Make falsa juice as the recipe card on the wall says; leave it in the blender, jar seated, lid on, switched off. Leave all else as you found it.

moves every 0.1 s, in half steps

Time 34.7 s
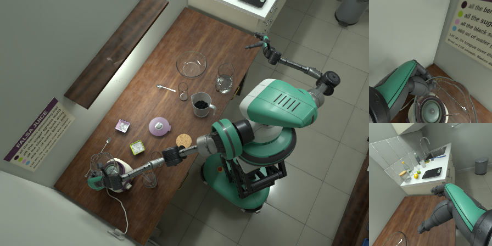C568 R588868528427550546553500585096t515488623i521606624m504606625r487607622l472604602e685868455 L369877333469572562585491552000t516460624i521449626m504450625r488453621l472451609e470880355

L497498501501500498500t508447457i496536476m502516491r501505497
hold
hold
hold
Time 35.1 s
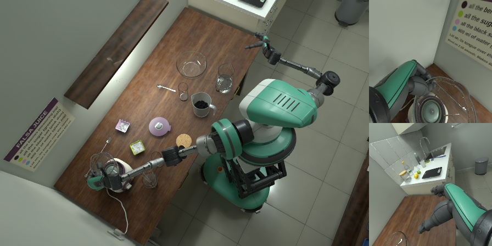C568 R587869528427550546553500585096t515488623i521606624m504606625r487607622l472604602e685869455 L369877333469572562585491552000t515460624i521449626m503450625r488453620l472451609e470879355

hold
L502500501
L499502502500500500500t505455471i497528484m502513493r501504498
Lt500483494i499510496m501505498r500501499
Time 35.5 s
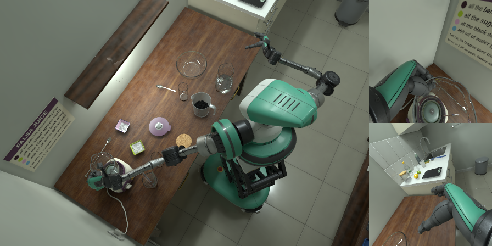C568 R587869528427550546553500585096t515488623i521606624m504606625r487607622l472604602e685869455 L369877333469572562585491552000t515460624i521449626m503450625r488453620l472451609e470880355

Lt500501500i500499500m501500500r500499500
L500502500m501498500r500498500l500498500
Lt500501499i500498500m500498500r500498500l500497500
Lt500500499i500497500m500497500r500497500l500496500
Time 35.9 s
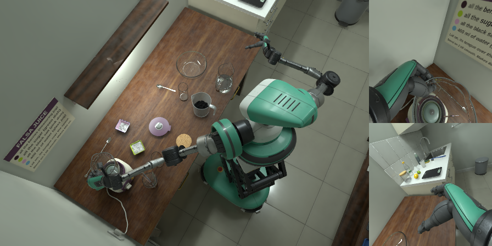C568 R588869528427550546553500585096t515488623i521606624m504606625r487607622l472604602e685869455 L369877333469572562585491552001t515464624i521447626m504448626r488451620l472450609e470880355

L500500500t500503499i500494500m500494500r500493500l500494500
Lt500507500i500490500m500489500r500489501l501491500
Lt500513500i500486500m500486500r500484501l500484501
Lt500514501i500485500m500484500r500482501l499482501
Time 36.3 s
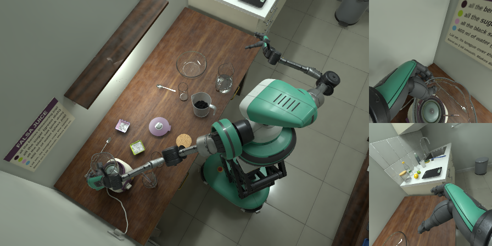C568 R587869528427550546553500585096t515488623i521606624m504606625r487607622l472604602e685869455 L369878333469572562585491552019t515472624i521437626m504437625r487439621l473439609e470880355

Lt500509500l500488500
Lt500503500l500492500
hold
Lr500499500
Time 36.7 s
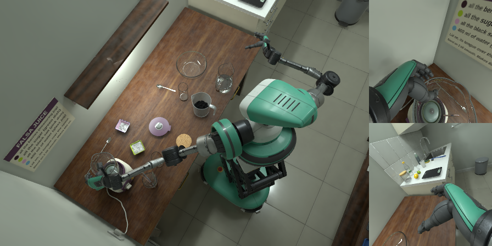C568 R587869528427550546553500585096t515488623i521606624m504606625r487607622l472604602e685869455 L369878333469572562585491552038t515480624i521427626m504426626r487426622l472424610e470880355

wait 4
L500496500
L501484498
L502470497
L503460495
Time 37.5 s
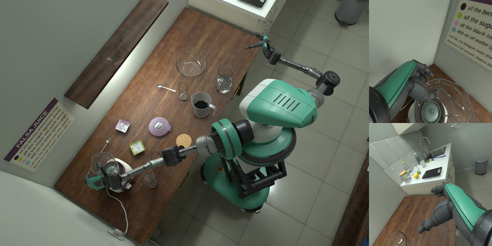C568 R587869528427550546553500585096t515488623i521606624m504606625r487607622l472604602e685869455 L369875333469572562585491552038t515480624i521427626m504426626r487426622l472424610e469878354

L503454495
L504438493
L507426492498500503500
L508432502493492512500
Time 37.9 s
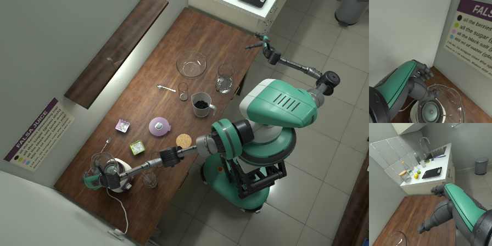C568 R587869528427550546553500585096t515488623i521606624m504606625r487607622l472604602e685869455 L370865332469572562585491552038t515480624i521427626m504426626r487426622l472424610e467873352

L511450518489486524500
L511462529487482530500
L510464531488482532500
L511466525488482532500
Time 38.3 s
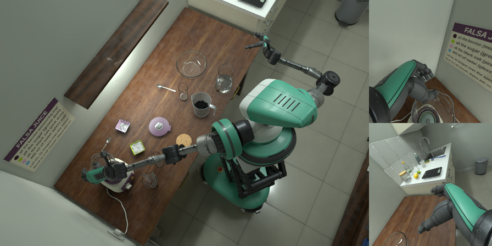C568 R587869528427550546553500585096t515488623i521606624m504606625r487607622l472604602e685869455 L371853335449569551577512562038t515480624i521427626m504426626r487426622l472424610e470881358

L516470521487482530500
L520474514487482530500
L522480510486482531500
L527486506486482531500
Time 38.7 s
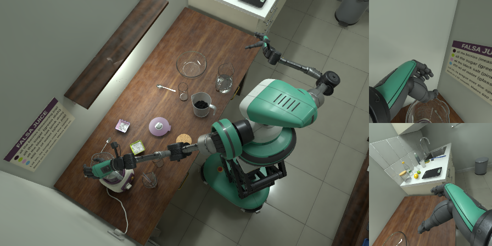C568 R587868528427550546553500585096t515488623i521606624m504606625r487607622l472604602e685869455 L374848337428560536563534570038t515480624i521427626m504426626r487426622l472424610e476890364

L530490501486484531500
L536496490486484531500e551550516
L543504481485484533500
L557516466485486533500
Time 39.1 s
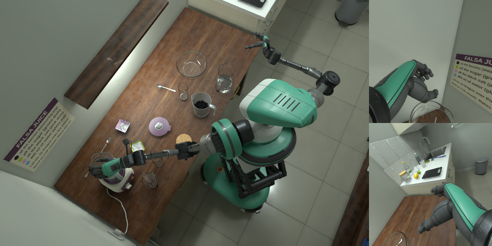C568 R587869528427550546553500585096t515488623i521606624m504606625r487607622l472604602e685868455 L381846335413544521545553572038t515480624i521427626m504426626r487426622l472424610e487901368

L568530449486490531500
L572542435488496525500
L570548430490500517500
L566552425495506509500
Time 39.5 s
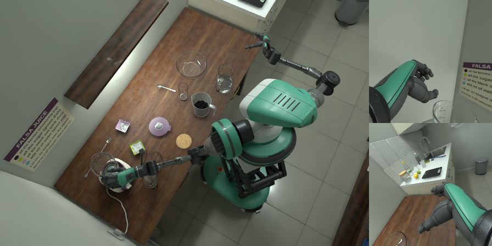C568 R587869528427550546553500585096t515488623i521606624m504606625r487607622l472604602e685868455 L394853323405529514531566568038t515480624i521427626m504426626r487426622l472424610e505912362

L565554424500510500500
L561554422504516493500
L557552425508520486500
L548546433509524480500
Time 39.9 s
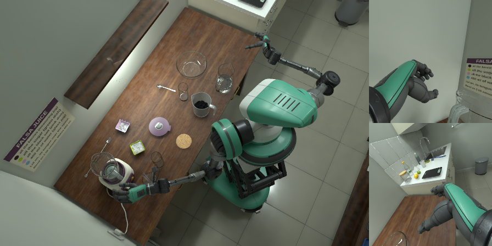C568 R587869528427550546553500585096t515488623i521606624m504606625r487607622l472604602e685868455 L407865308408532524540564566038t515480624i521427626m504426626r487426622l472424610e525913340

L535536447512526475500
L524526458515526474500
L518520469515524474500
L510512478514524471500
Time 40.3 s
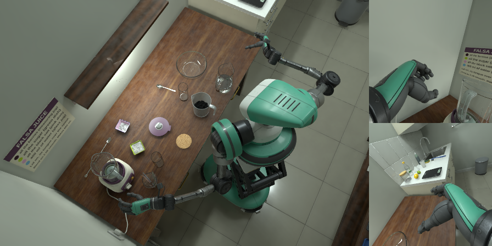C568 R587868528427550546553500585096t515488623i521606624m504606625r487607622l472604602e685868455 L413871299421544543561549562038t515480624i521427626m504426626r487426622l472424610e535905322

L504506486514522471500
L498502492514522471500
L496500495514522471500
L491494499514522471500
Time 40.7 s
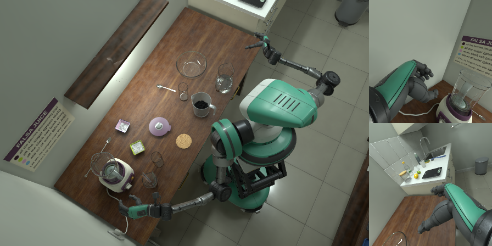C568 R587869528427550546553500585096t515488623i521606624m504606625r487607622l472604602e685868455 L414872298437552558577532555038t515480624i521427626m504426626r487426622l472424610e531896311

L488488505514520471500
L486488508513520473500
L486490508512518475500
L487492506509514480500
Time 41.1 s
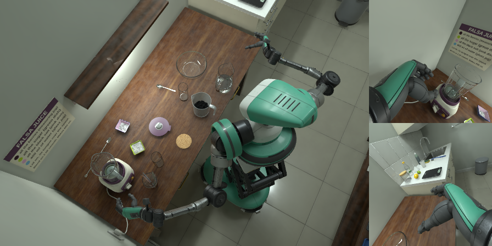C568 R587869528427550546553500585096t515488623i521606624m504606625r487607622l472604602e685868455 L413870300460556572590508544038t515480624i521427626m504426626r487426622l472424610e524886304

L493492505506510485500
L496496502505506491500
hold
hold
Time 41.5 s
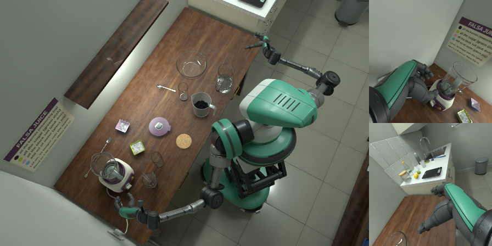C568 R587869528427550546553500585096t515488623i521606624m504606625r487607622l472604602e685868455 L412869301468556576592500539038t515480624i521427626m504426626r487426622l472424610e520882302

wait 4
L500500500
hold
hold
R500498500 L500502500
R500492500e492510498
R500484500e488516493 Le504494500
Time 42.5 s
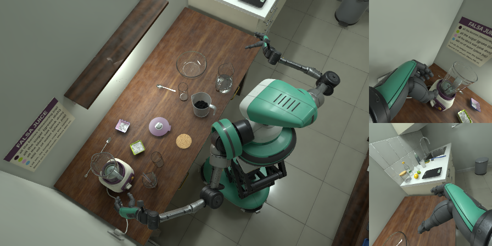C568 R587868528427550546553500585096t515488623i521606624m504606625r487607622l472604602e685869455 L412870301468556576592500539038t515480624i521427626m504426626r487426622l472424610e520882302

R501478498e485514489 Le506488501
R501474498e485508489 Le508486502
R500468500e484504488 Le507484504
R500466500e482500487 Le509482505
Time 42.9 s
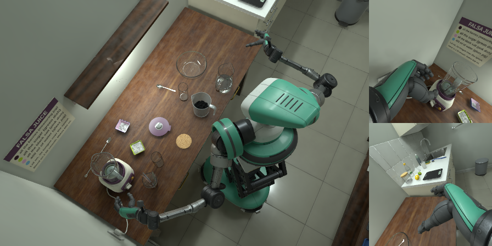C568 R588862528427550546553500585096t515488623i521606624m504606625r487607622l472604602e682871453 L412869301468556576592500539038t515480624i521427626m504426626r487426622l472424610e521879302

R500462500e480496486 Le509480505
R498460499e477494487 Le508478507
R498456499e476492486 L500502500e508476507
R500456500e474490485 Le509474508
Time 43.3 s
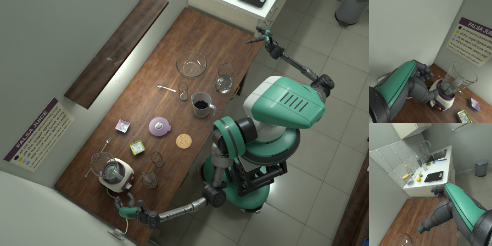C568 R587853527427550546553500585096t515488623i521606624m504606625r487607622l472604602e677870450 L412869301468556576592500539038t515480624i521427626m504426626r487426622l472424610e523875303

R500460500e473490482 Le508474509
R499462502e473488482 Le507472508
R499462502e472490484 Le507474508
R497468501e472494484 L502500501e505478507
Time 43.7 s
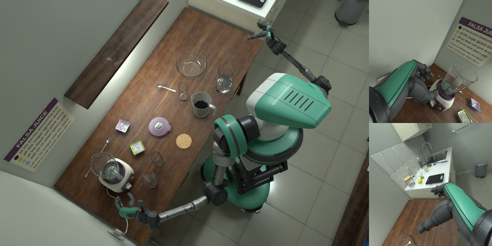C568 R588845528427550546553500585096t515488623i521606624m504606625r487607622l472604602e671867447 L412869301468556576592500539038t515480624i521427626m504426626r487426622l472424610e524869305

R498472499e471500486 Le503480506
R500476500e470504485 L500498500e502482504
R500482500e470510485 Le501488503
Re469516486 L500498500
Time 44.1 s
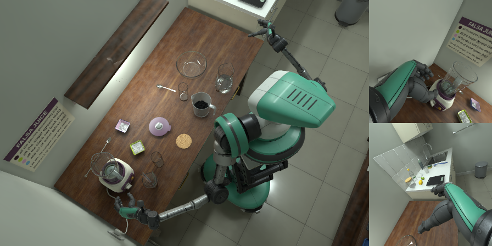C568 R588840528427550546553500585096t515488623i521606624m504606625r487607622l472604602e665868444 L412869301468556576592500539038t515480624i521427626m504426626r487426622l472424610e525866306

Re472518488
R499498502
hold
hold
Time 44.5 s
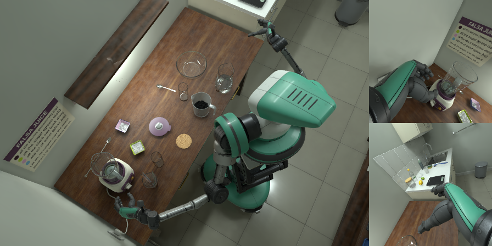C568 R587840528427550546553500584096t515488623i521606624m504606625r487607622l472604602e662870443 L412870301468556576592500539038t515480624i521427626m504426626r487426622l472424610e525865306

hold
R501498498500498500500
R498500499
R493504496501494503500
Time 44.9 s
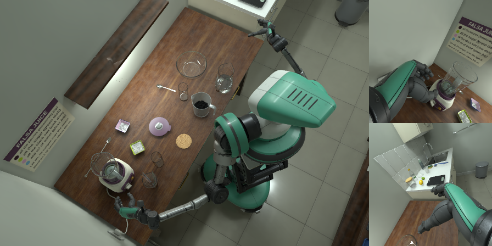C568 R587840528426550546553500585096t515488623i521606624m504606625r487607622l472604602e662870443 L412869301468556576592500539038t515480624i521427626m504426626r487426622l472424610e525865306

R483508493500490504500
R476512489501486505500
R469516482502482508500
R465520477504476514500
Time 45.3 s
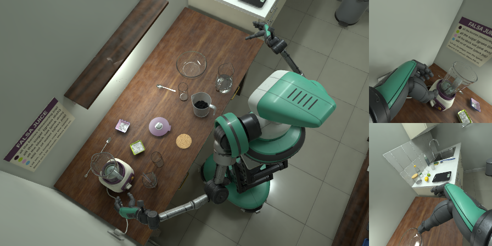C568 R581843525419546538543501590096t515488623i521606624m504606625r487607622l472604602e662871440 L412869301468556576592500539038t515480624i521427626m504426626r487426622l472424610e525865306

R460518473504474516500e503520467
R461518468504472521500e502520464
R460516461504472525500e505520459
R464514458506472529500e510520455
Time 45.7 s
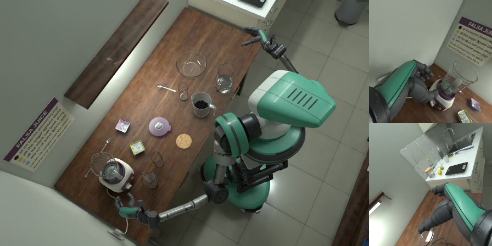C568 R572846517408531521523503597096t515488623i521606624m504606625r487607622l472604602e663875433 L412869301468556576592500539038t515480624i521427626m504426626r487426622l472424610e525865306

R472508456510476536500e511518449
R486502457508480542500e514518443
R498496460508486546500e514516439
R516494465509494549500e514514436
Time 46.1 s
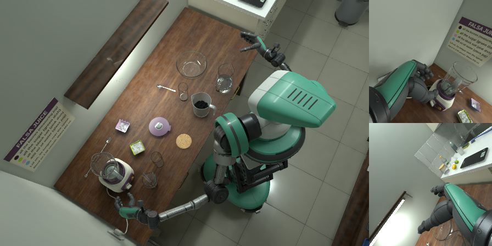C568 R569845508401502510510500600096t515488623i521606624m504606625r487607622l472604602e665879422 L412869301468556576592500539038t515480624i521427626m504426626r487426622l472424610e525865306

R535492472508502553500e516510433
R555494481507512555500e518506429
R578500489506522554500
R600510495502534552500e518498425
